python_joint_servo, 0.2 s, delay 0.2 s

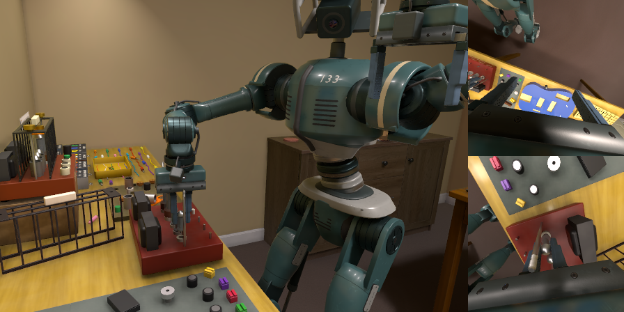R joints 73 22 -80 91 -106 94 -6, 464 -54 97, 0 0 -100, 96 -28 0, 19. L joints 23 126 11 122 -41 99 -148, 252 332 408, 0 0 -100, 0 100 0, 110. Torso joints 415. Base. Camera 767 612 437, -54 -80 -25, -83 56 2
right.servo_j([1.270, 0.377, -1.395, 1.595, -1.846, 1.636, -0.106])
right.gripper.move(0.019)
left.servo_j([0.400, 2.206, 0.193, 2.128, -0.723, 1.726, -2.583])
left.gripper.move(0.110)
torso.move(0.415)
base.move(0.000, 0.000, 0.000)

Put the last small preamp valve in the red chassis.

right.servo_j([1.261, 0.379, -1.401, 1.595, -1.854, 1.626, -0.107])
right.gripper.move(0.000)
